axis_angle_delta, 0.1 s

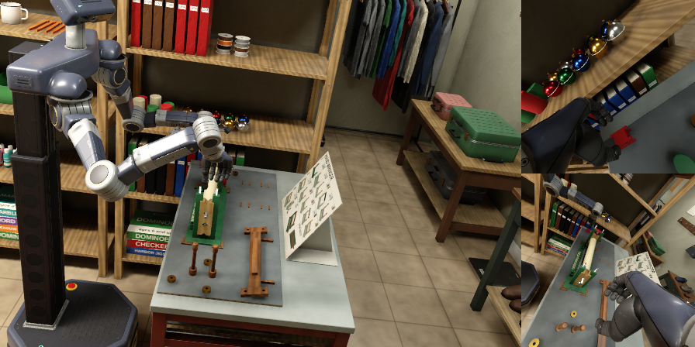R 522 -286 358, -2 0 -100, 30 95 0, 42, tips 15 18 124, 21 75 125, 3 76 125, -12 76 122, -27 78 109. L 457 469 78, 0 0 -100, 1 -100 0, 43, tips 15 -18 125, 24 -76 125, 6 -76 125, -10 -41 66, -21 -39 59. Base. Camera 585 -1648 1114, 6 89 -46, 99 1 14

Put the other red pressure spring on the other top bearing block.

right position: 0.0 0.0 0.0; thumb: 0.0 0.1 0.0; index: 0.0 -0.1 0.0; middle: 0.0 0.0 0.0; little: 0.0 0.0 0.0
left position: 0.0 0.0 -0.4; gripper: 4.3; thumb: 0.0 0.0 0.0; index: 0.0 0.0 0.0; middle: 0.0 0.1 0.0; ring: 0.0 0.0 0.0; little: 0.1 0.0 0.0
base: 0.0 0.0 0.0
